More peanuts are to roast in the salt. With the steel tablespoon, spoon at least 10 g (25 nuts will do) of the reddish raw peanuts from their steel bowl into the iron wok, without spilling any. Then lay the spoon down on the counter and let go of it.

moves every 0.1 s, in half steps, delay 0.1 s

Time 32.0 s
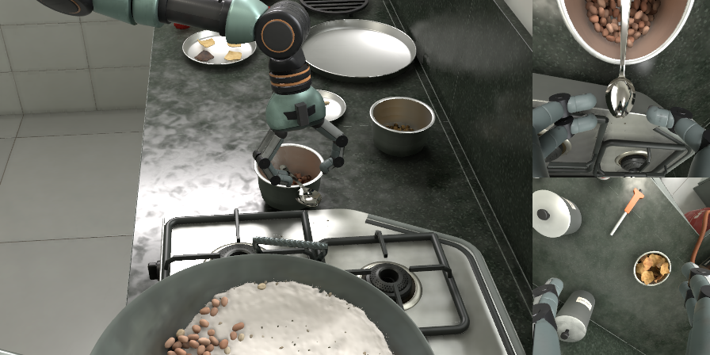C540 R401622286500600500565500576126t500425646i512574647m488574647e343591334 L513675460516596475595492529048t500533629i512468630m488468630e426604490

hold
L498510496504504500500
L500526492506510502500
L501534490506510502500
L502530492
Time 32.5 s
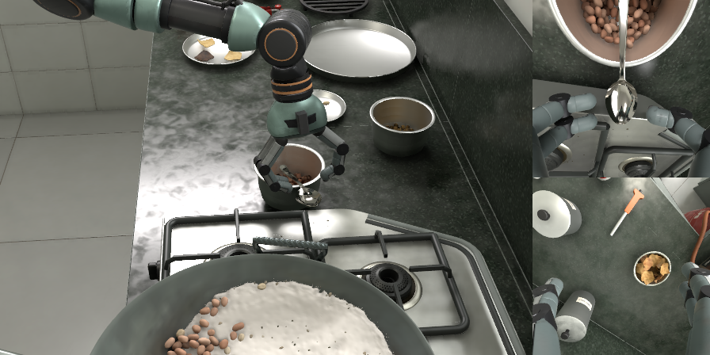C540 R401622286500600500565500576126t500425646i512574647m488574647e343591334 L513679459514596477597492524048t500533629i512468630m488468630e427604487

L500522494
L498514496
L496506498
hold
hold
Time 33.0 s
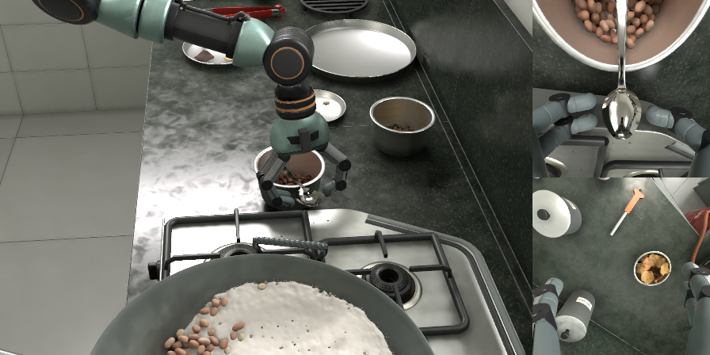C540 R401622286500600500565500576126t500425646i512574647m488574647e343591335 L514684458514597478597492523048t500533629i512468630m488468630e430602480

hold
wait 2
L494494498
hold
hold
L496496500
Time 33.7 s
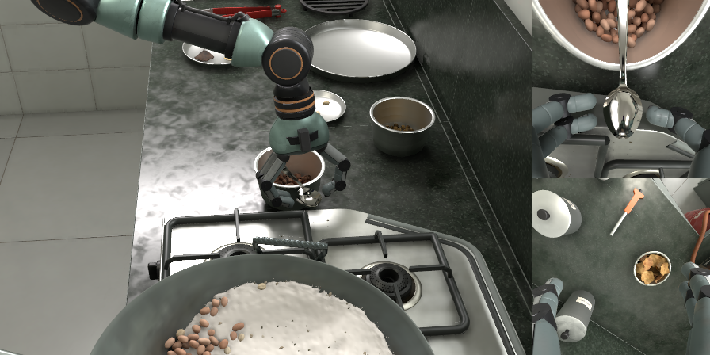C540 R401622286500600500565500576126t500425646i512574647m488574647e343591334 L514684458514597478597491523048t500533629i512468630m488468630e430602480

hold
Lt500499500i500502500m500501500
Lt500495500i500505500m500505500
hold
Lt500496500i500505500m500505500
Lt500495500i500505500m500505500
Li500505500m500505500
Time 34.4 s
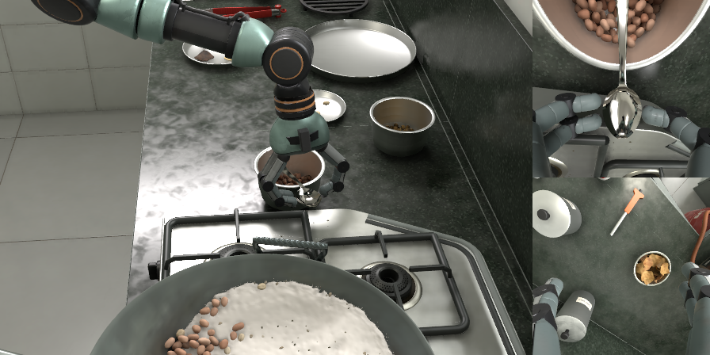C540 R401622286500600500565500576126t500425646i512574647m488574647e343591334 L514684458514597478597491523036t500528630i512474630m488474630e430602480

Li500505500m500505500
Lt500502500i500502500m500499500
Lt500500499m500501500
Lt500497498i500501499m500502499
Lt500496498i500502499m500503499
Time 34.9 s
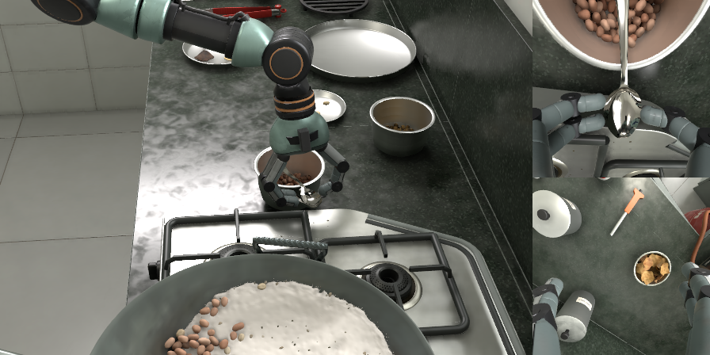C540 R401622286500600500565500576126t500425646i512574647m488574647e343591334 L514684458514597478597491523034t500527630i512477631m488476631e430602480

hold
Lt500495499i500504499m500504499
hold
hold
L496494500t500495498i500504499m500504499
L496490500502500500500
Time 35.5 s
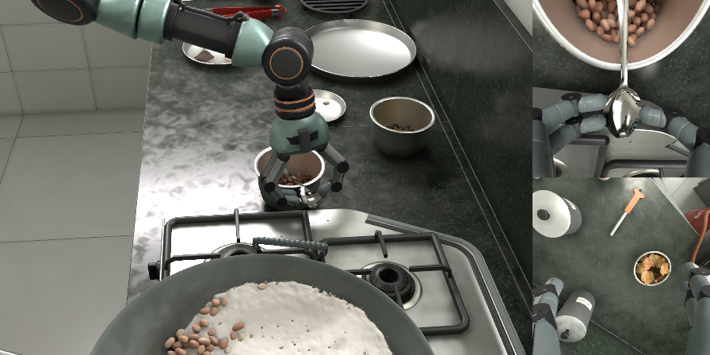C540 R401622286500600500565500576126t500425646i512574647m488574647e343591334 L514684458514597478597491523032t500527630i512478630m488477630e430602480

L496484498t500494497
L496478498504500500500
L496474498506500500500
L498470498508500500500
L496468498514500499500
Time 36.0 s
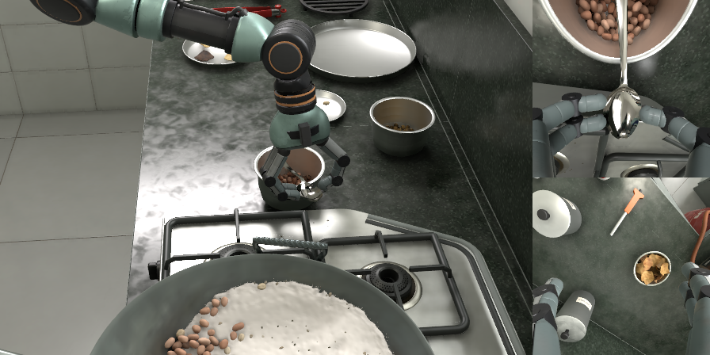C540 R401622286500600500565500576126t500425646i512574647m488574647e343591334 L514680457514597481597491523032t500527630i512478630m488478630e429603481

L496468498516500499500
L496472496516500499500
L498478498512500499500
L496486498508500500500
hold
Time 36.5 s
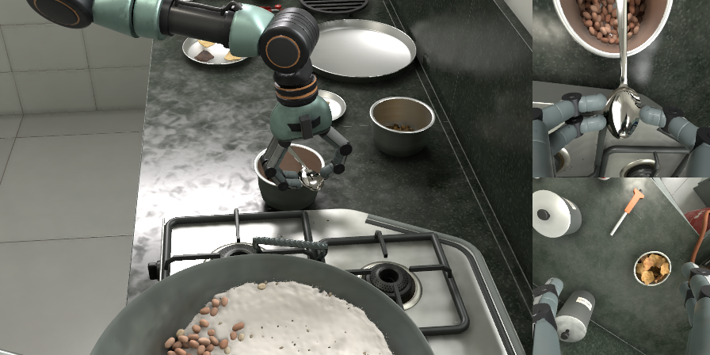C540 R401622286500600500565500576126t500425646i512574647m488574647e343591334 L514674457514599493597487522032t500527630i512478630m488478630e429604481

hold
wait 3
L496498498
hold
hold
hold
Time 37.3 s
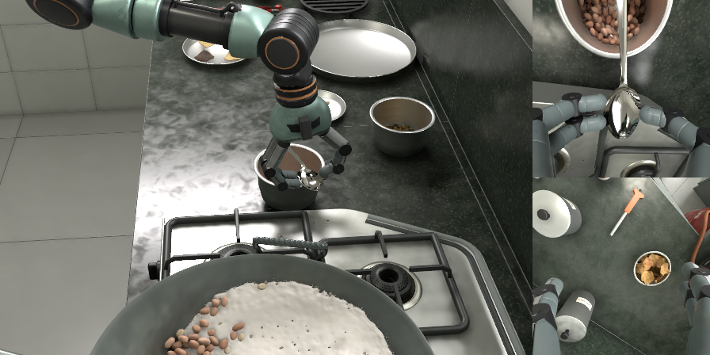C540 R401622286500600500565500576126t500425646i512574647m488574647e343591334 L514674457514599494597487521032t500527630i512478630m488478630e429604480

L482490503506502500500
L466486506514506499500
L445486513520508499500
L427486521520510499500
L413496525514510499500
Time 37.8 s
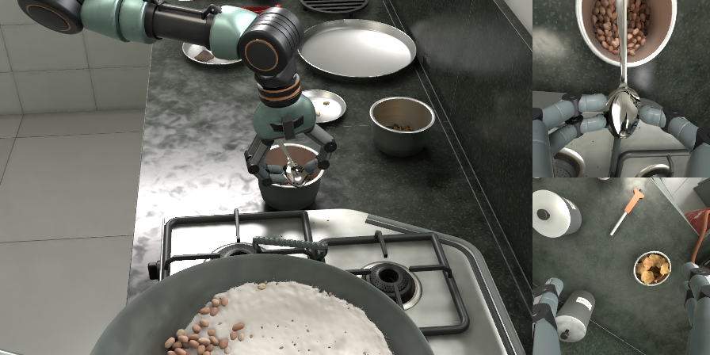C540 R401622286500600500565500576126t500425646i512574647m488574647e343591334 L506672459515599503598485516032t500527630i512478630m488478630e424608485

L404506528506510502500
L403520526500508502500
L403528526500508502500
L409538524500508500500
L415544523500506500500
